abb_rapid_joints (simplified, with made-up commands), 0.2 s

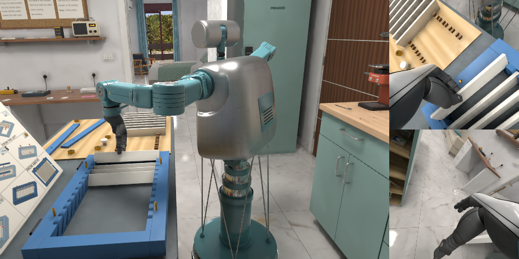R joints 28 112 -79 143 -10 -32 102, 261 -394 795, -8 0 -100, 100 0 -8, 96, tips 15 -12 123, 21 106 124, 4 106 125. L joints 90 115 -79 125 95 -90 -43, 228 519 943, -38 48 -79, -46 65 61, 3, tips 15 -37 124, 21 -55 126, 4 -55 125. Torso joints 245. Base. Camera -499 1140 1340, 52 -79 -33, -84 -54 -2
T_ROB_R: MoveAbsJ [27.7,111.8,-79.3,143.0,-9.8,-32.3,102.3], v10, fine, tool0;
T_ROB_R: g_MoveTo 96.0;
T_ROB_R: Set_thumb [15.0,-12.0,123.1];
T_ROB_R: Set_index [21.2,105.6,124.3];
T_ROB_R: Set_middle [4.0,106.3,125.3];
T_ROB_L: MoveAbsJ [90.3,114.7,-79.4,125.0,95.0,-90.1,-42.9], v10, fine, tool0;
T_ROB_L: g_MoveTo 2.9;
T_ROB_L: Set_thumb [15.0,-37.0,124.2];
T_ROB_L: Set_index [21.3,-54.7,125.6];
T_ROB_L: Set_middle [4.3,-55.2,125.3];
Set_torso [244.7];
Set_base [0.0,0.0,0.0];

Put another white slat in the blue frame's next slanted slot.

T_ROB_L: MoveAbsJ [90.3,114.7,-79.3,125.0,95.1,-90.2,-42.9], v10, fine, tool0;
T_ROB_L: g_MoveTo 0.0;
T_ROB_L: Set_thumb [16.0,-37.0,124.2];
T_ROB_L: Set_index [21.3,-53.7,125.6];
T_ROB_L: Set_middle [4.3,-54.2,125.3];
Set_base [0.0,0.1,0.0];
